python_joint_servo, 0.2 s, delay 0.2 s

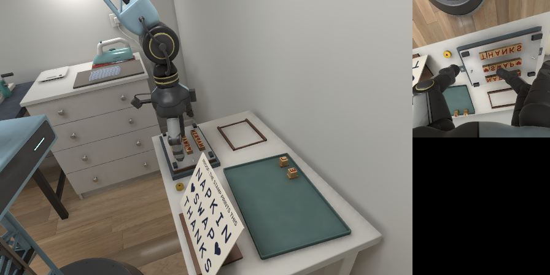R joints -33 26 -10 128 11 26 -73, 514 206 90, 0 1 -100, 6 100 1, 81, tips 0 -60 176, 30 125 157, 0 44 175, -30 125 157. Torso joints 486. Base. Camera 583 -400 502, 1 82 -57, 99 -9 -12
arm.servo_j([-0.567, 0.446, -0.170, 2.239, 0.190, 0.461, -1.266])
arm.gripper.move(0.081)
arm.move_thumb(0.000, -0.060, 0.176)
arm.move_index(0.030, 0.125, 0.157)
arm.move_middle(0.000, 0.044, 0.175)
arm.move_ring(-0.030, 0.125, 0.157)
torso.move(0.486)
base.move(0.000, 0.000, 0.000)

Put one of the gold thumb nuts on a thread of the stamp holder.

arm.servo_j([-0.402, 0.424, -0.032, 2.270, 0.046, 0.448, -1.782])
arm.gripper.move(0.051)
arm.move_thumb(0.000, -0.045, 0.171)
arm.move_middle(0.000, 0.027, 0.160)
arm.move_ring(-0.030, 0.124, 0.157)
